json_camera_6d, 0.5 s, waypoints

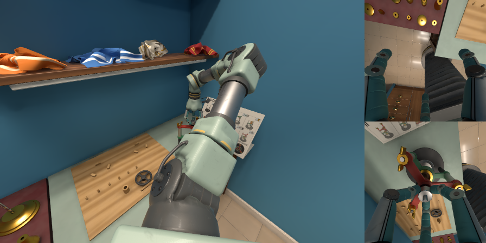R 65 1 744, 0 85 53, -9 53 -84, 24, tips 0 -20 146, 17 10 146, -17 12 146. L -424 271 148, 0 85 53, 10 -53 84, 142, tips 0 82 147, 71 -41 147, -71 -41 147. Base. Head -84 32. Camera 634, 0 -85 -53
{"right": {"position": [0.065, 0.001, 0.744], "rotation": [0.996, 0.047, -0.082, -0.094, 0.528, -0.844], "gripper": 0.024, "thumb": [0.000, -0.020, 0.146], "index": [0.017, 0.010, 0.146], "middle": [-0.017, 0.012, 0.146]}, "left": {"position": [-0.424, 0.271, 0.148], "rotation": [-0.995, -0.054, 0.088, 0.103, -0.529, 0.842], "gripper": 0.142, "thumb": [0.000, 0.082, 0.147], "index": [0.071, -0.041, 0.147], "middle": [-0.071, -0.041, 0.147]}, "base": [0.000, 0.000, 0.000], "head": [-1.466, 0.560]}

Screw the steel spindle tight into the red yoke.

{"right": {"position": [0.065, 0.000, 0.745], "rotation": [0.244, 0.517, -0.821, -0.970, 0.128, -0.207], "gripper": 0.009, "thumb": [0.000, -0.005, 0.139], "index": [-0.002, -0.001, 0.135], "middle": [0.000, -0.002, 0.135]}, "left": {"position": [-0.424, 0.271, 0.148], "rotation": [-0.995, -0.054, 0.088, 0.103, -0.529, 0.842], "gripper": 0.142, "thumb": [0.000, 0.082, 0.147], "index": [0.071, -0.041, 0.147], "middle": [-0.071, -0.041, 0.147]}, "base": [0.000, 0.000, 0.000], "head": [-1.466, 0.560]}
